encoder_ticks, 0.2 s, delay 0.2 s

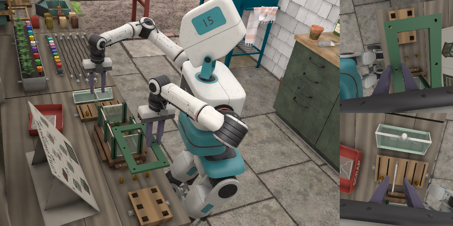R joints 123 42 -117 86 -66 88 -62, 508 -271 137, 1 0 -100, -99 -16 0, 42. L joints 149 50 -119 119 -51 91 -21, 334 219 206, 0 0 -100, 99 17 0, 30. Torso joints 298. Base. Camera 614 1207 1079, -26 -77 -58, -96 24 11
3446,2531,715,3023,1292,3053,1340,42,3738,2619,693,3403,1469,3082,1814,30,298,0,0,2048

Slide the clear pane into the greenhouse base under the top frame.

3414,2541,709,3039,1274,3018,1344,0,3739,2619,693,3404,1468,3082,1814,0,298,0,0,2048
